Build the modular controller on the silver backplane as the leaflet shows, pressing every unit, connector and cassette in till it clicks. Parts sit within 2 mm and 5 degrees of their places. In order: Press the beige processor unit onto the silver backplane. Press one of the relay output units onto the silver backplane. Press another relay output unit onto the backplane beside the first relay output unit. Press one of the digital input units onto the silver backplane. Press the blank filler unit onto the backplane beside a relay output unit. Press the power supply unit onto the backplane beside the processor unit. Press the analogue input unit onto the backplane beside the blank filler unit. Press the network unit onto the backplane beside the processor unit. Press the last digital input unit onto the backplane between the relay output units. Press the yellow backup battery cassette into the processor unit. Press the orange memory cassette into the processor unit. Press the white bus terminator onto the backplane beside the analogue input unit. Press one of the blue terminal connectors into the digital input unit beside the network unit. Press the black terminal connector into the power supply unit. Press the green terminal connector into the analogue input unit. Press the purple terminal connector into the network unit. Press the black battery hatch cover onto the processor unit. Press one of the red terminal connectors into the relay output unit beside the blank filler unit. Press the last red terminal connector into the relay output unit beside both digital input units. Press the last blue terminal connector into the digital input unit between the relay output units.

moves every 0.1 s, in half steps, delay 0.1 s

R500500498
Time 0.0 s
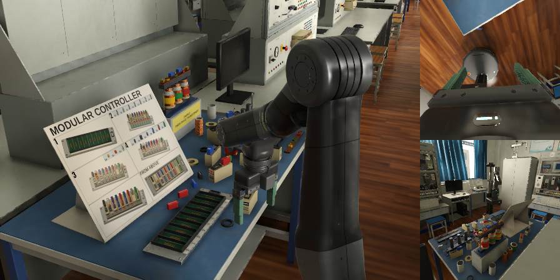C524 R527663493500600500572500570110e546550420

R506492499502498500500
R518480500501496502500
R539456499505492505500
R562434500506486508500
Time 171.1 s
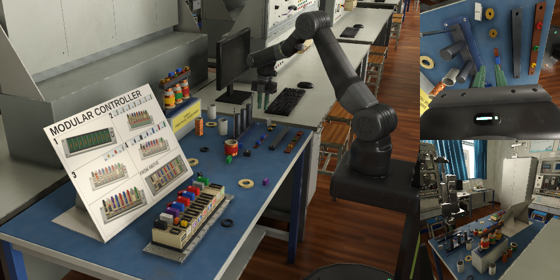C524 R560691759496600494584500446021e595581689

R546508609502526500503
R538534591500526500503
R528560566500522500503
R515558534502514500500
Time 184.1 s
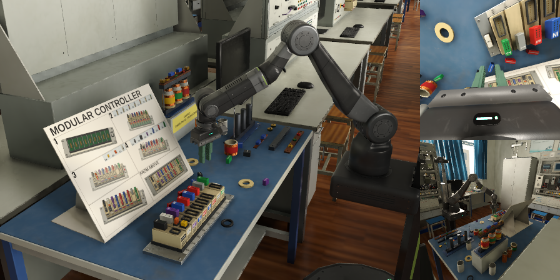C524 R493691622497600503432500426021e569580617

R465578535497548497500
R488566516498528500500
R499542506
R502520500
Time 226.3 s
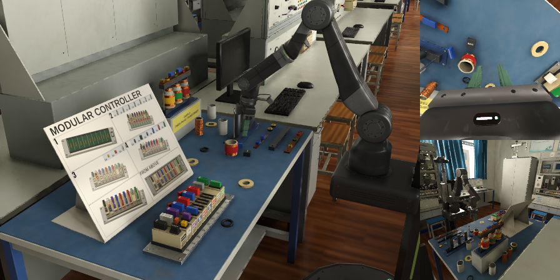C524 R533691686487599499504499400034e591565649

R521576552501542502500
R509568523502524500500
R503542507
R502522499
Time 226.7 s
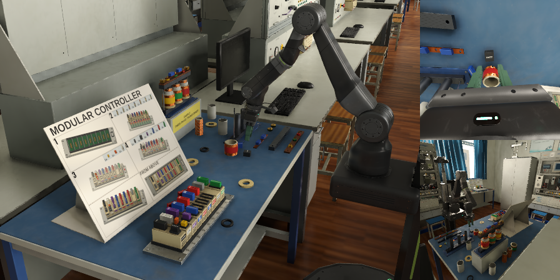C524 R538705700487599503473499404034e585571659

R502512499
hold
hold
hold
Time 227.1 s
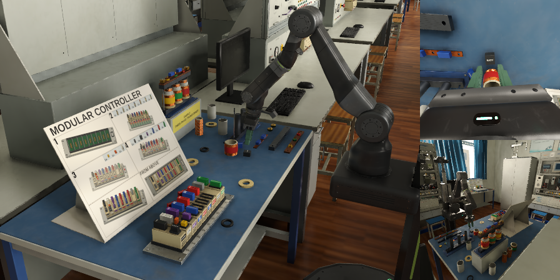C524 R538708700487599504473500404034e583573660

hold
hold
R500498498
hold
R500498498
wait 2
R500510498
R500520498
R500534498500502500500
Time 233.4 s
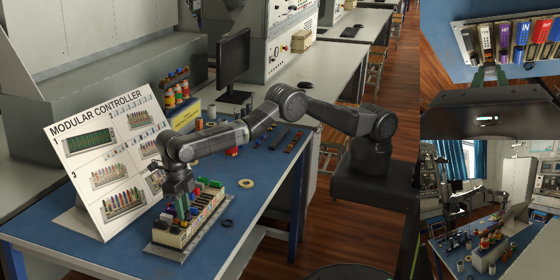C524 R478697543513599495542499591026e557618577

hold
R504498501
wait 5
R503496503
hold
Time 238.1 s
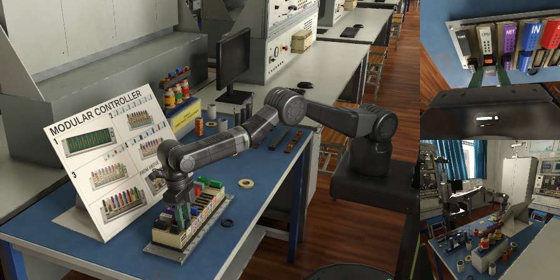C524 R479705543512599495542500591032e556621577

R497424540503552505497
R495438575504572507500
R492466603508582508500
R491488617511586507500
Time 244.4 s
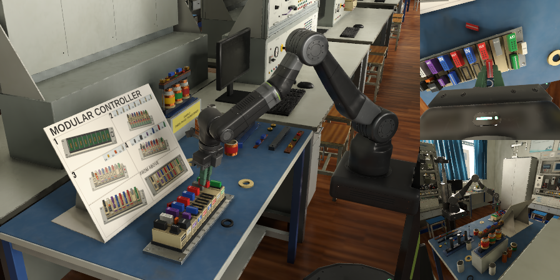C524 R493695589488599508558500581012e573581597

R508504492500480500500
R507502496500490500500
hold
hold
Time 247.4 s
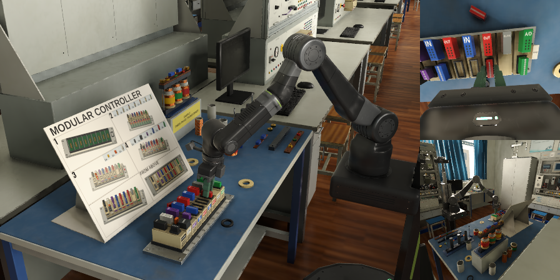C524 R495705586487599506542500591022e571584595

hold
hold
hold
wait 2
R502482500
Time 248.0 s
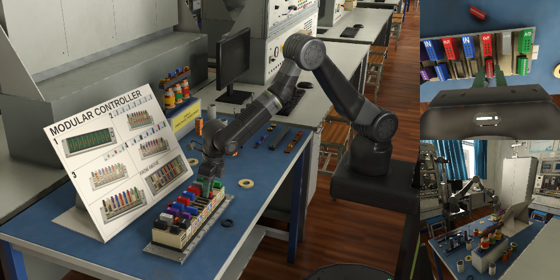C524 R496705586487599506542500591020e571584595

R500466500500504500500
R495450503500530500500
R486444507501558502500
R473450512503576503500
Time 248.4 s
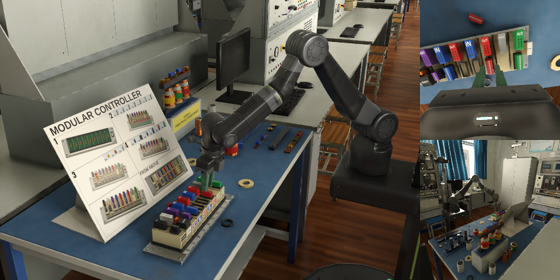C524 R495699586488599507550500587020e573582596

R459462515503584503500
R451476517503588503500
R446486518503588503500
R444496520504588501500
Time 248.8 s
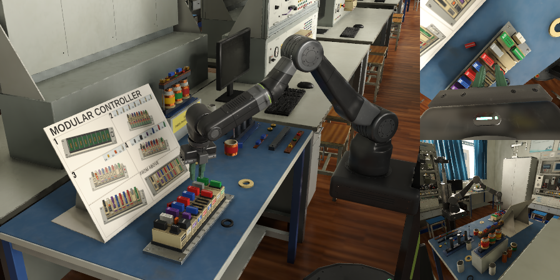C524 R487690589493598516590500543020e569585596

R444502518504588501500
R447506516504588501500
R451512515504588499500
R456524514504588499500
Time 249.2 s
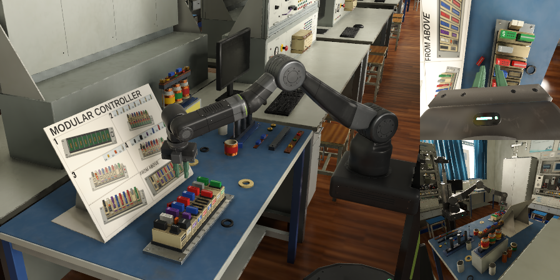C524 R473691593506598520596500471020e557601596

R463538510504586499503
R474552506502574499500
R487560503502560499500
R495550503502534500500
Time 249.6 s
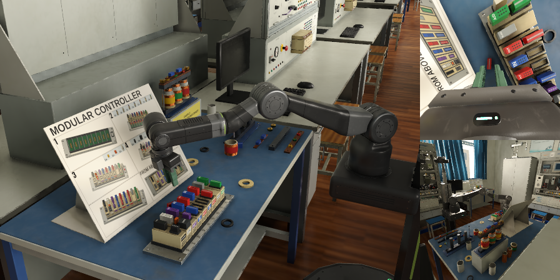C524 R465700595519597515564500423020e546624597

R500534502500512500500
R502516500
R504510501
hold
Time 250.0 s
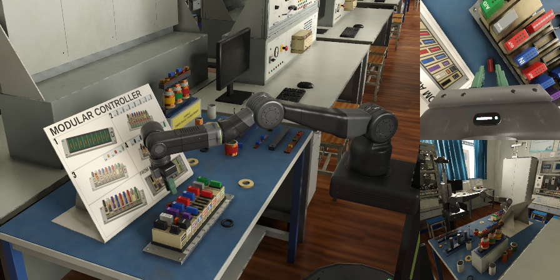C524 R465707595521597513555500417023e543633597

hold
hold
R502498500
R502500500
R502508500
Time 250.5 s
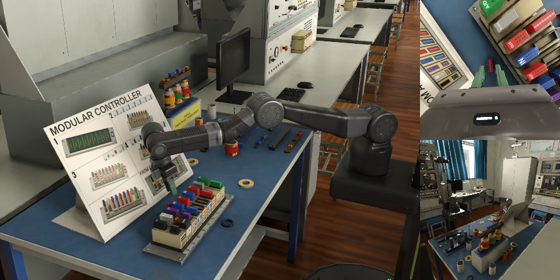C524 R465708595521597513555500417023e543632597

R502516500500498502500
R502530500
R500538500500496500500
R500538500
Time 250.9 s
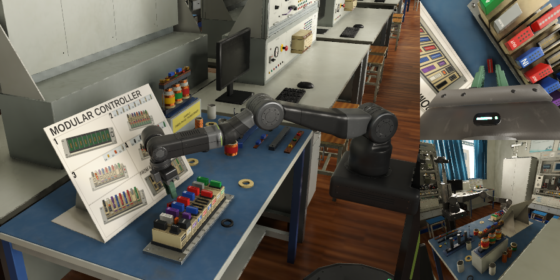C524 R465711595520597513556500417023e543634597

R502530500
R504522501
R504520501
R502512500
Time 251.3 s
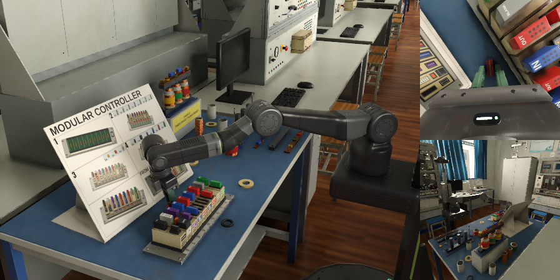C524 R464719595520597514557500418023e542639597

hold
hold
R504496501500500502476
hold
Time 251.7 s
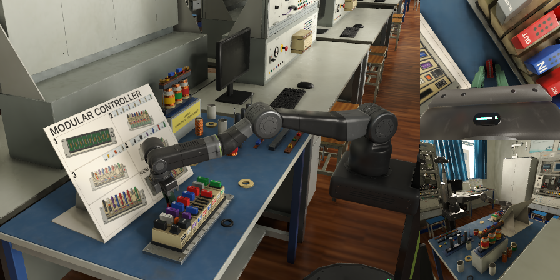C524 R464721595520597514557500418023e542641597

R504496501500500500500
hold
hold
R502498500
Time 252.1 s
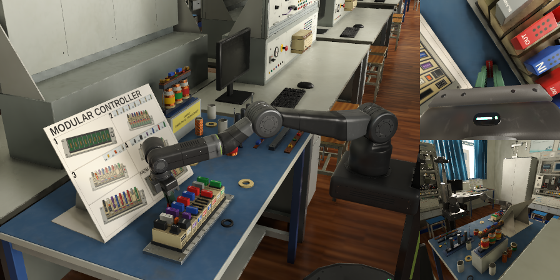C524 R464721595520597514557500418013e542640597

hold
hold
R504480501
R504456501
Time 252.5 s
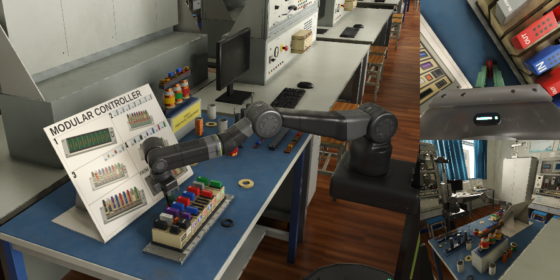C524 R464721595520597514557500418012e542640597

R502420500
R504394501500496500500
R506390499500474500500
R512404494500448500500
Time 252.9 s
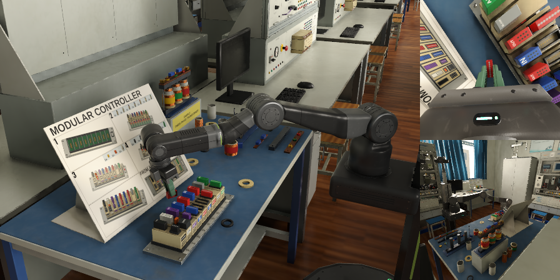C524 R464706595519597514558500419012e544631597

R520430484502426500500
R531450474502412500500
R540472462500406500500
R545486457500404500500
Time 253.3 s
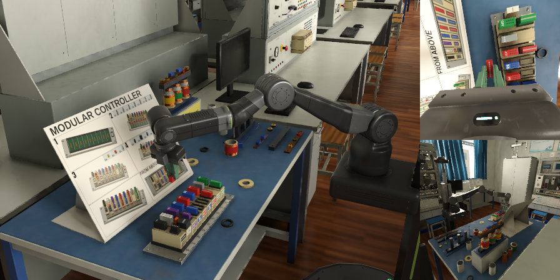C524 R468690591510597522590500457012e551613594

R545500455500404500500
R546506453500404500500
R544514453500404500500
R544518453500406500500
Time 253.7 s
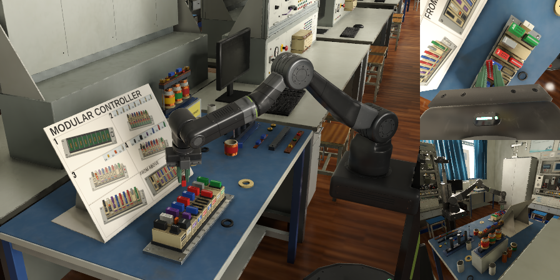C524 R477690582493597523596500527012e563596589

R541522456500408500500
R538524460500416500500
R529518472500440500500
R518510484500464500500
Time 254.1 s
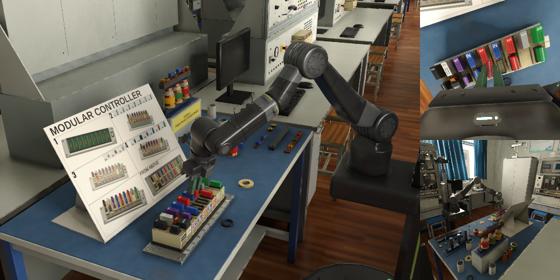C524 R485695572480597514558500581012e571588587

R510504492500480500500
R507502497500490500500
hold
hold
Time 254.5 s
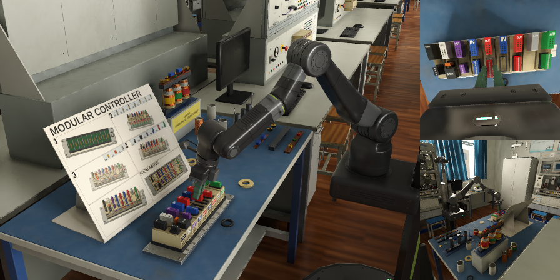C524 R488696569478597511542500591012e573586586

hold
hold
R502498500
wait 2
R502504500
R502512500
R501520502
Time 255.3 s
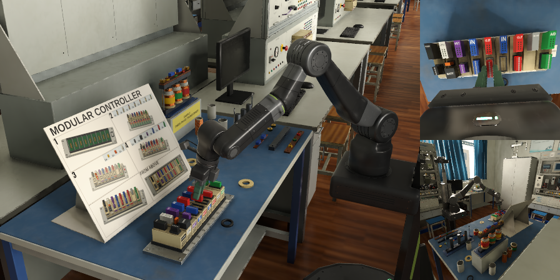C524 R488697569478597511542500591012e573587586

R501520502
R502516500
R502512500
R502510500
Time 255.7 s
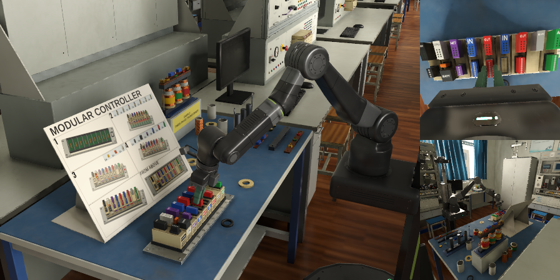C524 R487701569478597511542500591012e571589586

R502510500
R502512500
R501514502
R501518502
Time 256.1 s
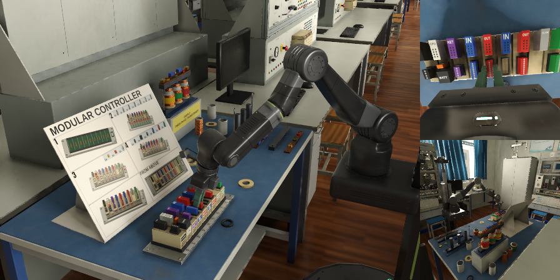C524 R488704569478597511542500591012e570590585

R501524502
R502524500499500498500
hold
R501524502
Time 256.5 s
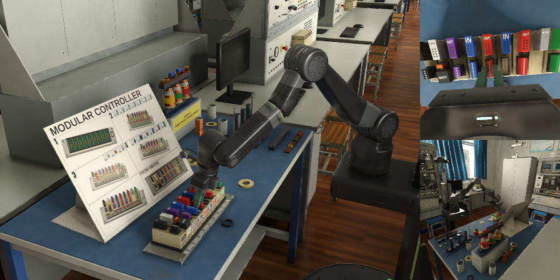C524 R488704569477597510542500591012e570591585

hold
R501522502
R501512502
R502502500500500498510
R502500500500500500508
hold
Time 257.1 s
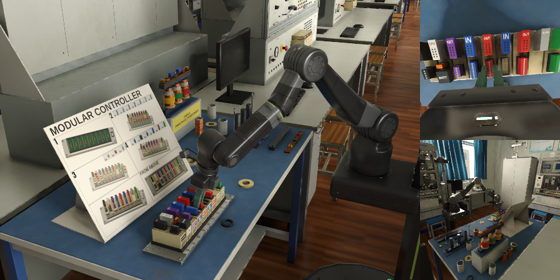C524 R488704569478597510542500591013e570590585

hold
R501496502
hold
hold
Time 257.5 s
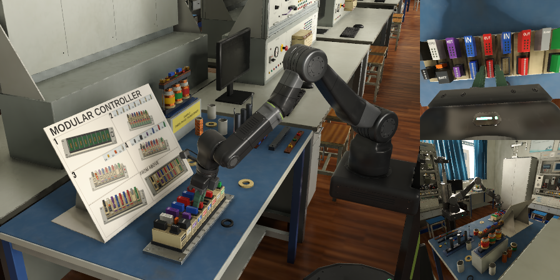C524 R488704569478597510542500591020e570590585

hold
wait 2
R504482501
R505462505500504500500
R511438525497520495500
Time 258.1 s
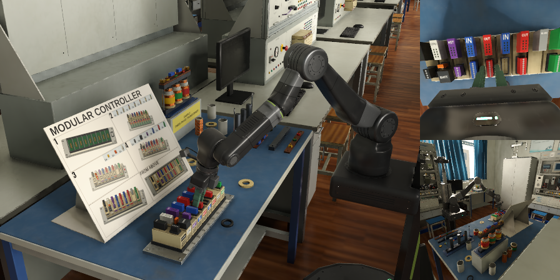C524 R488702569478597510542500591020e571590585

R517428549496538491500
R528444583492552490500
R536472607492558490500
R538490618490560489500
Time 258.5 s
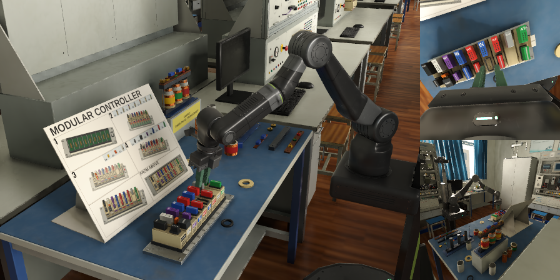C524 R492690582487598511567501574020e574582592

R538498618490560491500
R540500618489558493500
R540500618489558493500
R538500618487560495500
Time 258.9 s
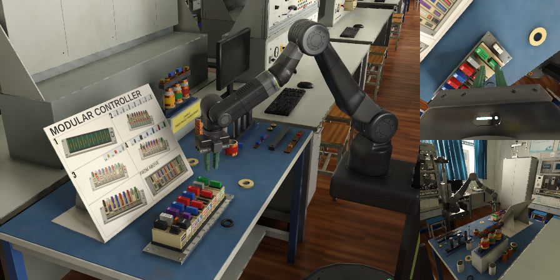C524 R499690604496600508590500544020e575576606

R536500617486560497500
R534498617488558499500
R534498617488558499500
R534500617487560501500
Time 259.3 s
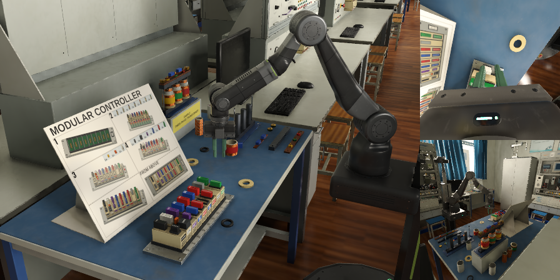C524 R507690633500600497600500495020e577572621

R534500617487560503500
R534498617488558506500
R532498618488558506500
R530498618490558508500
